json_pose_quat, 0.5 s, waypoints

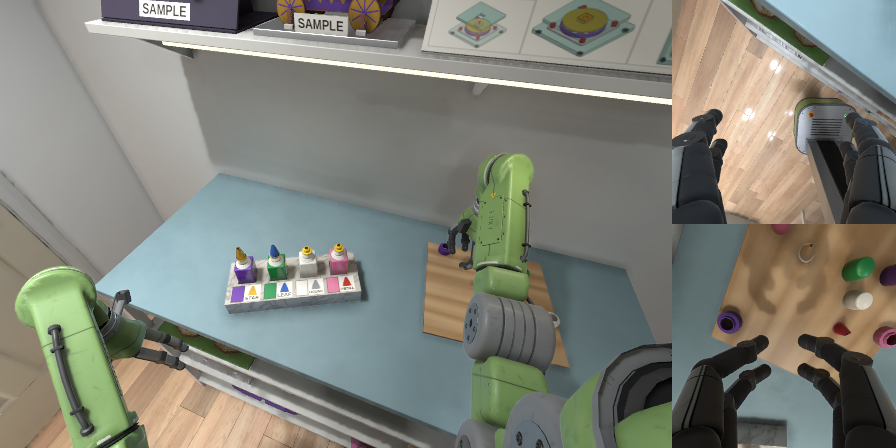R 520 -421 103, 0 1 -100, -100 -8 0, 31, tips 19 -23 146, 18 23 147, -18 23 147, -18 -23 147. L 395 333 74, 0 0 -100, 0 -100 0, 126, tips 18 74 147, 18 -74 147, -18 -74 147, -18 74 147. Base. Head -10 45. Camera 113 -15 690, 70 -12 -71, -17 -98 0
{"right": {"position": [0.520, -0.421, 0.103], "rotation": [0.001, -0.736, 0.676, 0.002], "gripper": 0.031, "thumb": [0.019, -0.023, 0.146], "index": [0.018, 0.023, 0.147], "middle": [-0.018, 0.023, 0.147], "ring": [-0.018, -0.023, 0.147]}, "left": {"position": [0.395, 0.333, 0.074], "rotation": [0.000, -1.000, 0.000, 0.000], "gripper": 0.126, "thumb": [0.018, 0.074, 0.147], "index": [0.018, -0.074, 0.147], "middle": [-0.018, -0.074, 0.147], "ring": [-0.018, 0.074, 0.147]}, "base": [0.000, 0.000, 0.000], "head": [-0.173, 0.784]}

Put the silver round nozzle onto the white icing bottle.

{"right": {"position": [0.497, -0.526, 0.065], "rotation": [0.000, -0.685, 0.729, 0.003], "thumb": [0.019, -0.024, 0.146], "index": [0.018, 0.024, 0.147], "middle": [-0.018, 0.023, 0.146]}}
